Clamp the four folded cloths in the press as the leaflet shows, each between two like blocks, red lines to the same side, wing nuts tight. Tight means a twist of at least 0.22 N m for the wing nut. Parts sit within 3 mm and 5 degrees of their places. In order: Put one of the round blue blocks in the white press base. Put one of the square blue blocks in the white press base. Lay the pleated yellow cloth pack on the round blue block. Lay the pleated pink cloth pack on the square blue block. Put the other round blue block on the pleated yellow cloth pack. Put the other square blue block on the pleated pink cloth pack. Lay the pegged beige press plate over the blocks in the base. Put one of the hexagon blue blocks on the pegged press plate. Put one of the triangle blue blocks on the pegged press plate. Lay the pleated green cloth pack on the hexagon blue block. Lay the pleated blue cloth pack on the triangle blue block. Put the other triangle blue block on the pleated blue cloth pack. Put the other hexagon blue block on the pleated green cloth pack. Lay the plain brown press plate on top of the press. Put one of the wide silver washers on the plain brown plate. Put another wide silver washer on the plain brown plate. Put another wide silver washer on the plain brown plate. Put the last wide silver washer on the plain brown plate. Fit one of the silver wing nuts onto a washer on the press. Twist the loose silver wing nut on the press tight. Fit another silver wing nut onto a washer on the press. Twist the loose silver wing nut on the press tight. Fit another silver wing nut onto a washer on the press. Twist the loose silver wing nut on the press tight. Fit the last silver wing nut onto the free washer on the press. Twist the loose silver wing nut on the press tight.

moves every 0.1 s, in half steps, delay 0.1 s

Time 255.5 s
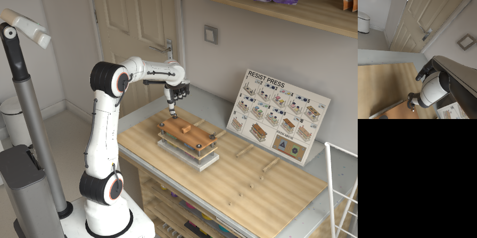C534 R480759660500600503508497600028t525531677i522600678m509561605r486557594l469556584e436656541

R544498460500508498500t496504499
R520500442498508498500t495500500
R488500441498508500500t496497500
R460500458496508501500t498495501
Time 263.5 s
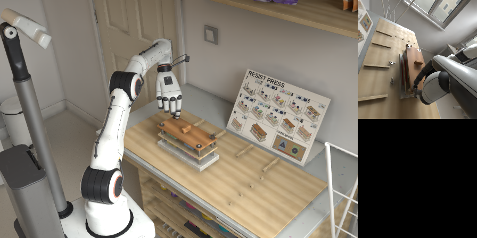C534 R480760646501600500523500403003t512548675i524581677m509562599r486558588l470556580e438683578

R502496498500462498500t509498502i498505501m500499505r500500503l501498504
R502496498500462498500t509498502m500499505r500500503
R501496496500470500500t509498501i499505500m500500503r500500503l500500502
R502494498500478500500t508499501i499502500
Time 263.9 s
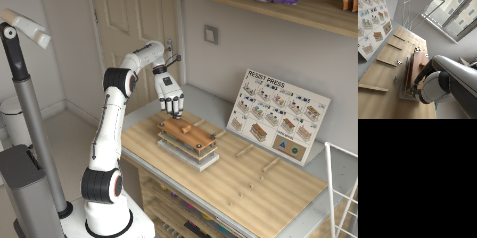C534 R480760646501600500549500413007t518546677i522586678m509561605r486558592l470555584e435677574

R506480497500488500500t508500500i500501500r500499502
R515464493496494503500
R548458482492492512500
R580468468487490519500t506506499
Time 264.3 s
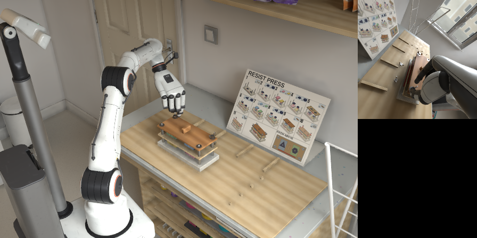C534 R484754645497600497556499417009t524544677i522587678m509562605r486557594l469555584e436675572

R597502461484488523500t499502500
R599536461482486525500t496501500
R596556459482486523500
R595560461481486522500
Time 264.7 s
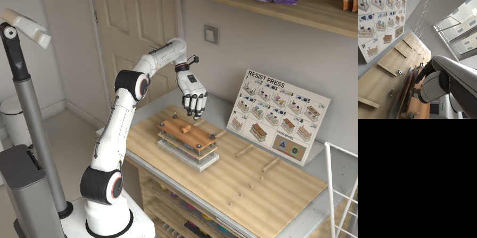C534 R504760636479596483564500423007t522547677i522587678m509562605r486557594l469555584e449684575

R587564463481486520500
R578570468481486520500
R553570479484488515500
R530566489488490510500
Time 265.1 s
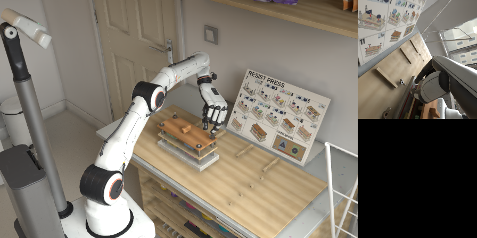C534 R520774628467588467571500430007t522547677i522587678m509562605r486557594l469555584e461701581

R511548496493494505500
R504532497
R500514498
hold
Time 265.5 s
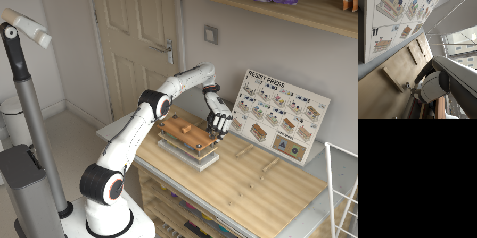C534 R521782628466586463573500432007t522547677i522587678m509562605r486557594l469555584e462708583

hold
hold
hold
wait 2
R492514491
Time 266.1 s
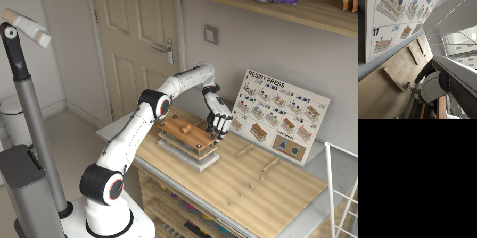C534 R521782628466587463573500432007t522547677i522587678m509562605r486557594l469555584e462707583

R487528486
R487530484502498500500
R490522488
R493510493
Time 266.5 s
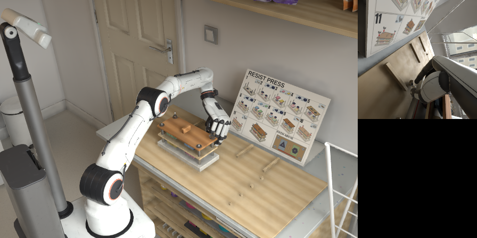C534 R519788625466587463574500433007t522547677i522587678m509562605r486557594l469555584e461703582

R497502496
hold
hold
Rt499503500i500497500
Rt499505500i500495500
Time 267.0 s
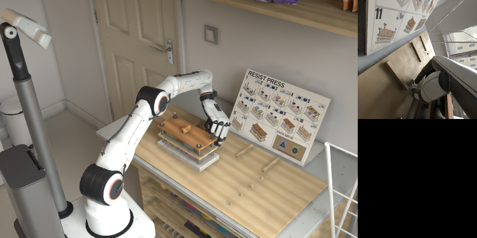C534 R518789625466587464574500433004t521548677i522586678m509562605r486557594l469555584e461703582

Rt500505500i501495500
Rt500505500i500495500
Rt500505500i500495500
Rt500504500i501494500
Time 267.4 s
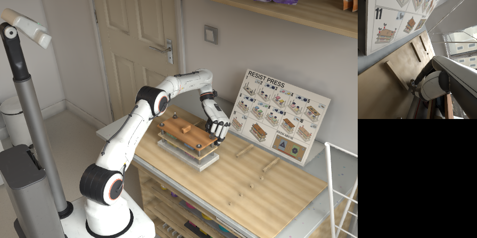C534 R519789625466587463574500433000t521554677i523580679m509562605r486557594l469555584e461703582

Rt500505500i501494500
Rt500503500i501497500
Rt501505498i501494497m500500499r500500499
Rt501509497i502490496m500500496r500500496l501501496
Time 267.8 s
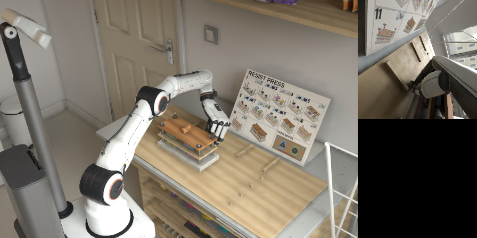C534 R519789625466587463574500433000t521556677i523577678m509562605r486557594l469556584e461703582

Rt501509497m500499495
Rt500504498i500494498m500500495r500500496l501501496
Rt501505498i501493498m500500495r500500496l501501497
Rt501504498i501494498m500500496r500500496l501501497
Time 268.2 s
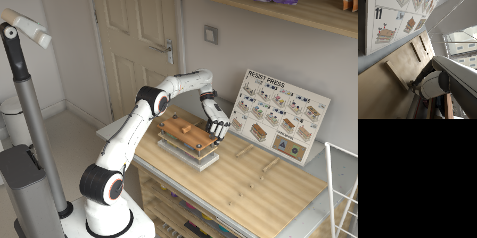C534 R518789625466587463574500433000t521556676i523577678m509562599r486557589l470557579e461703582

Ri501495498m500500496r500501496l500501497
R499496496m500501496r500501496l500501497
R500482498502496500500
R500464498504490497500m500501498r499502498
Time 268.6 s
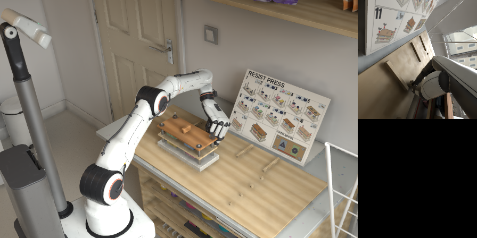C534 R519788625467587463575500433000t522556676i523577678m509563594r486558584l470558575e461702581

R496452499507474493500t501506499i501494499l500500499
R493450497512458490500r499502499
R491450497516452489500i501493498m500500498r500502498l500500499
R493452495517450491500t501508498i501492497r500502497l500501498
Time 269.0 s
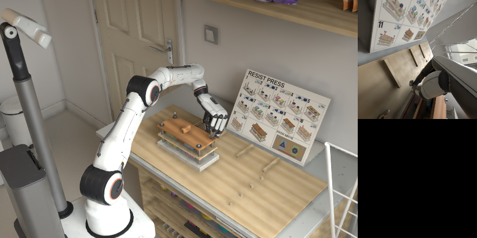C534 R519777625484592464592500460000t522556677i523576678m509563592r486560582l469558574e452683573

R491450495517450491500t501509497i501491497m500501497
R493450495517450493500t501511496i501490496
R495452495515450495500t502512496i502488496
R495452495516450497500r500500499
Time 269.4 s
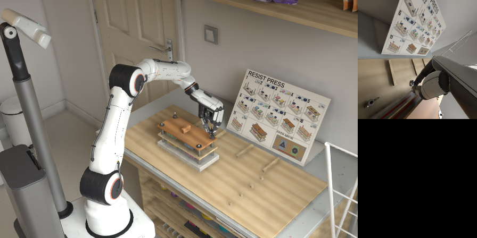C534 R518768625499595470600499493000t521557676i523576678m509564590r486561580l469559573e442665557

R493452495516452499500
R493450493514450500500
R489452494512450500500
R483456497511452502500
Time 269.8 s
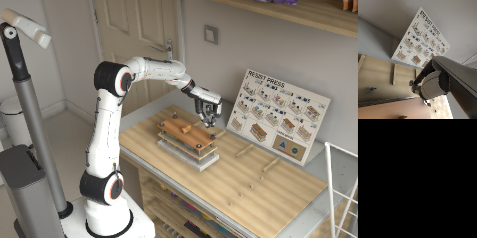C534 R517759625509598480595498530000t522557676i523576678m509564589r486561580l469559573e435656539

R474462501509452503500
R468470502506452501500
R462478503504450501500
R458486503504450501500
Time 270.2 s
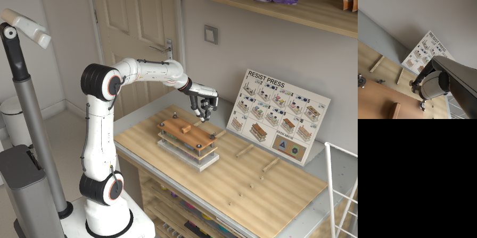C534 R510753627514598488578497563000t522557676i523576678m509564589r486561580l469559573e429652527

R456492504502450500500
R456496504500450500500
R456498504500452498500
R460498503502456498500
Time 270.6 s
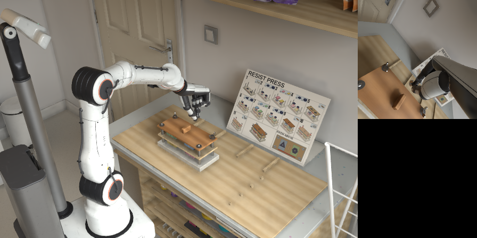C534 R501752628520598493550496587000t522557676i523576678m509564589r486561580l469559573e425650520

R460498503501456496500
R462498505499458496500
R460500505499458494500
R462498505501458494500
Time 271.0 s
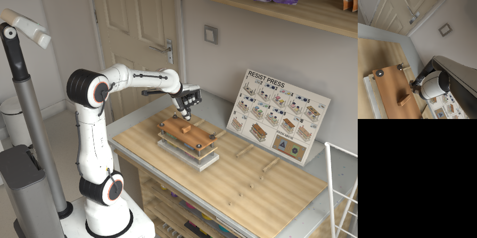C534 R493752630526597500519495598000t522557676i523576678m509564589r486561580l469559573e423650516

R460500501501456494500
R458500503503456491500
R458498503502456489500
R458498503504454489500
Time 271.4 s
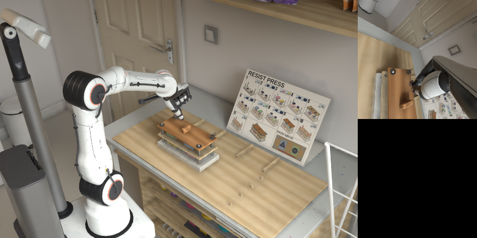C534 R483751632534593511482495598000t522557676i523576678m509564589r486561580l469559573e421650513

R458500501506452489500
R458502501508450488500
R456500504508450488500
R456502504508458490500
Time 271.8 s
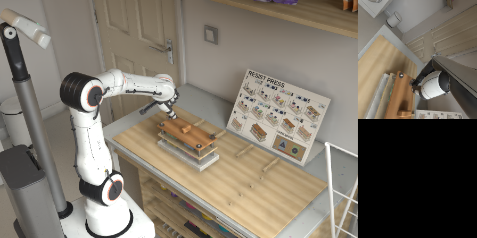C534 R474752633537588529448494585000t522557676i523576678m509564589r486561580l469559573e420650511

R456506506509466492500
R464514504506478497500
R478522504
R488518502t502510497i501490496l500500499
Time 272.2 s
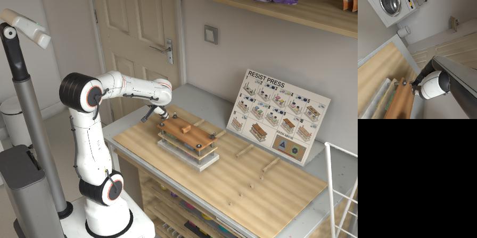C534 R467754635536586536437493578000t522557676i523576678m509564589r486561580l469559573e420650512

Rt502506498i501494498m500500499
Rt502504499i501496499m500500501l501500500
Rm500499502r500500501l501499502
Rt501505499i501495498r500500502
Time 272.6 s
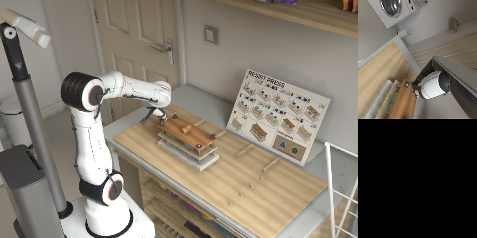C534 R467756635535587536437493577000t522556676i523577679m509564590r486561580l469559572e420650512

Rm500499502
hold
hold
R501500496
R501502492502500500500
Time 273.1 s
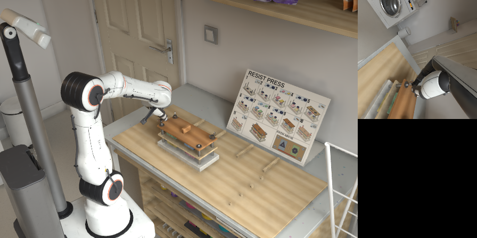C534 R467756635535587536437493577000t522556677i524577678m509563592r486561581l469558574e420650512

R500504488504500499500
R501504492504500499500
R502506498
R500506502
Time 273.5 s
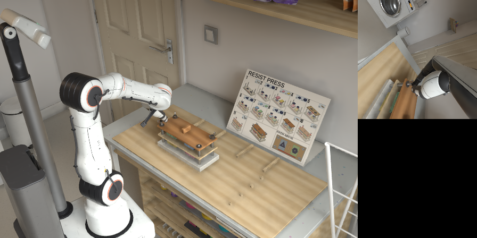C534 R467757634535586538437491577000t522556677i524577678m509563592r486561581l469558574e420650512

R501504504
R501502504
R501502504
R502504502
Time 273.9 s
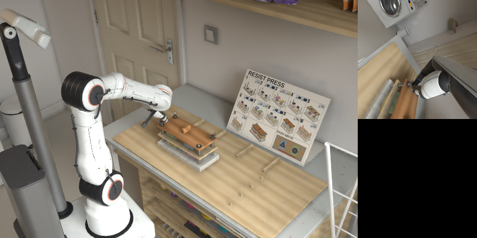C534 R467758635535586538437491577000t522556677i524577678m509563592r486561581l469558574e421650513

R502504498
R499504496
hold
Rt501506498r500499501l501500501
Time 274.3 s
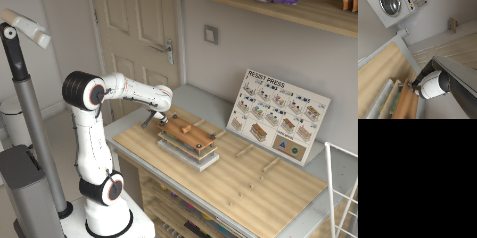C534 R467759635535586538437491577000t522556677i524577678m509563592r486560582l469558574e421650513

Rt502507498i501493498m500501499r499500500l501500500
Rt502508497i501492497m500501498r499501499
Rt502509497i501491497m500501498r500501498l500501499
Rt502511496i501490496m500500498r500501498l500501499
R502500500t502512496i501489496l500501499
R502498502
R503498504t502510497i501491497r500500499
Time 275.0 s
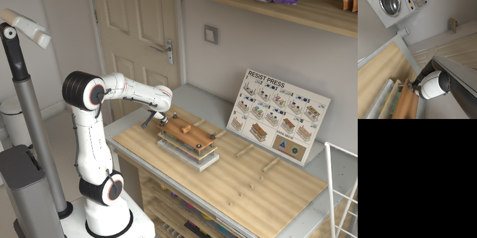C534 R467759635535586538437491577000t522557676i523576678m509564590r486561580l469560573e421650514

Rt502512496i502490496
R501498504i502490497
hold
hold
